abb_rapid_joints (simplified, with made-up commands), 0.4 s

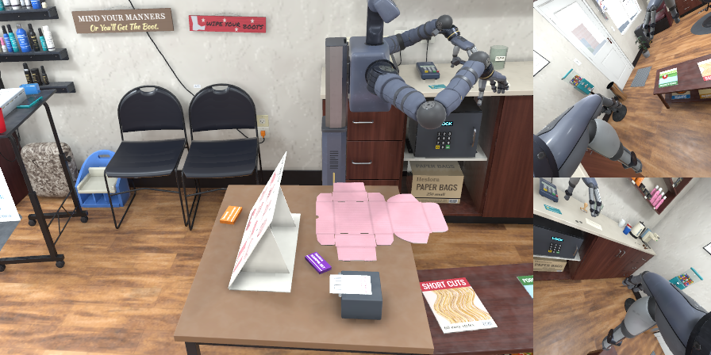R joints 77 69 -56 121 91 -64 7, 483 -203 1109, 13 12 -98, 69 70 17, 96, tips 15 -12 123, 21 106 124, 4 106 125, -13 107 122, -28 104 102. L joints 67 65 -43 122 88 -71 9, 483 198 1110, 12 -12 -99, -69 70 -17, 96, tips 15 12 123, 21 -106 124, 4 -106 125, -13 -107 122, -28 -104 102. Torso joints 689. Base. Camera -128 -2094 1828, -13 86 -49, 99 12 -6
T_ROB_R: MoveAbsJ [76.8,68.7,-55.7,121.3,91.3,-64.5,7.4], v10, fine, tool0;
T_ROB_R: g_MoveTo 96.0;
T_ROB_R: Set_thumb [15.0,-12.1,123.1];
T_ROB_R: Set_index [21.1,105.7,124.2];
T_ROB_R: Set_middle [3.9,106.4,125.3];
T_ROB_R: Set_ring [-12.5,106.7,121.6];
T_ROB_R: Set_little [-28.2,104.4,102.2];
T_ROB_L: MoveAbsJ [67.0,64.5,-43.2,121.6,88.0,-70.5,8.5], v10, fine, tool0;
T_ROB_L: g_MoveTo 96.0;
T_ROB_L: Set_thumb [15.1,12.0,123.1];
T_ROB_L: Set_index [21.1,-105.7,124.2];
T_ROB_L: Set_middle [4.0,-106.2,125.3];
T_ROB_L: Set_ring [-12.5,-106.9,121.5];
T_ROB_L: Set_little [-28.1,-104.4,102.2];
Set_torso [689.1];
Set_base [0.0,0.0,0.0];

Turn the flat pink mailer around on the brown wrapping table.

T_ROB_R: MoveAbsJ [76.7,68.8,-55.7,121.2,91.4,-64.3,7.2], v60, fine, tool0;
T_ROB_R: Set_thumb [14.9,-12.0,123.1];
T_ROB_R: Set_index [21.1,105.6,124.3];
T_ROB_R: Set_middle [3.9,106.3,125.3];
T_ROB_R: Set_ring [-12.6,106.7,121.6];
T_ROB_R: Set_little [-28.1,104.3,102.2];
T_ROB_L: MoveAbsJ [67.1,64.3,-43.3,121.5,87.8,-70.6,8.7], v50, fine, tool0;
Set_base [-1.1,0.0,-2.2];
